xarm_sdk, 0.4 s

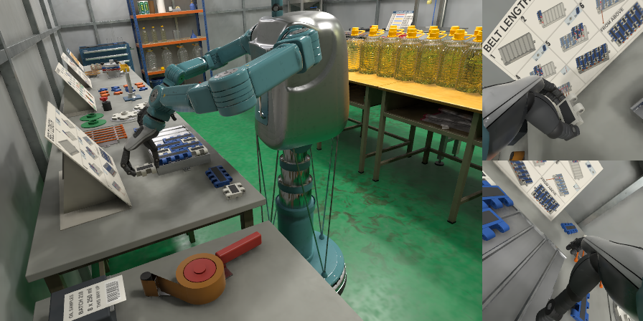R 537 -245 925, 4 -7 -100, 97 24 2, 96, tips 15 -26 115, 21 119 116, 4 120 117. L 557 218 936, -4 -1 -100, -97 -23 4, 55, tips 15 -9 124, 21 -79 125, 4 -79 125. Base. Camera 390 1154 1365, -13 -89 -43, -98 18 -8
right.set_servo_cartesian([536.8, -245.5, 925.4, 178.7, 4.7, 103.7])
right.set_gripper_position(850)
right.move_thumb(14.9, -26.1, 115.1)
right.move_index(21.2, 119.2, 115.9)
right.move_middle(3.7, 119.7, 117.3)
left.set_servo_cartesian([557.0, 218.3, 935.8, 177.8, -0.1, -76.6])
left.set_gripper_position(487)
left.move_thumb(15.1, -8.9, 124.3)
left.move_index(21.0, -78.7, 125.2)
left.move_middle(4.2, -79.1, 125.2)
base.move(0.0, 0.0, 0.0)

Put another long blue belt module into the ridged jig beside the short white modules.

right.set_servo_cartesian([584.4, -334.1, 916.8, 178.5, 5.1, 102.8])
right.move_thumb(15.0, -26.1, 114.9)
right.move_index(21.2, 119.8, 115.4)
left.set_servo_cartesian([540.2, 116.6, 940.4, 176.0, 0.1, -76.2])
left.set_gripper_position(359)
left.move_thumb(15.3, -18.6, 123.8)
left.move_index(20.9, -73.3, 124.6)
left.move_middle(4.2, -75.7, 124.4)
base.move(-0.1, -0.1, 0.0)
